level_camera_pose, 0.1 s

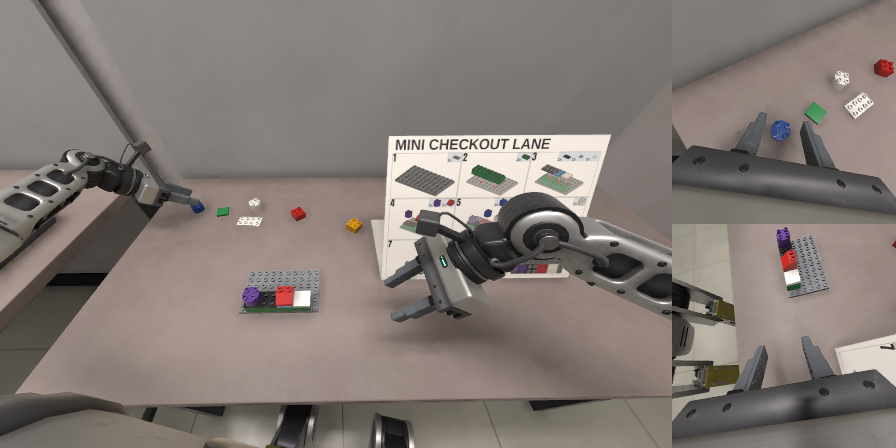R 99 351 172, -59 81 -2, -2 0 100, 48. L -408 404 499, 51 72 47, 68 0 -74, 48. Base. Camera 457, 0 72 70, 100 0 0
R525588293441581498498500600048 L398601375551572547568500426048 B500500500

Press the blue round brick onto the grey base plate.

L398602375551572547568500427048
